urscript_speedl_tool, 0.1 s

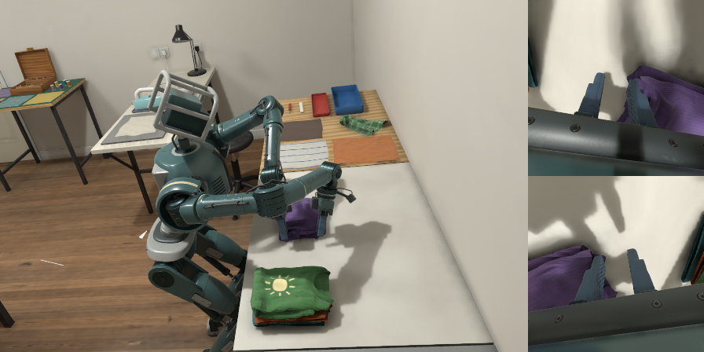R 65 909 1108, -26 90 -34, 1 -36 -93, 30. L -59 910 1112, 9 92 -37, 5 37 93, 30. Base. Camera 950, -7 51 86, 99 14 0

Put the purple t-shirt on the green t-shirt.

speedl(in_tool([-0.010, 0.016, -0.049, 0.00, 0.00, 0.00]), a=5) # right
rq_move(171) # right
speedl(in_tool([-0.009, -0.016, -0.044, 0.00, 0.00, 0.00]), a=5) # left
rq_move(170) # left
set_base([0.000, 0.000, 0.00])
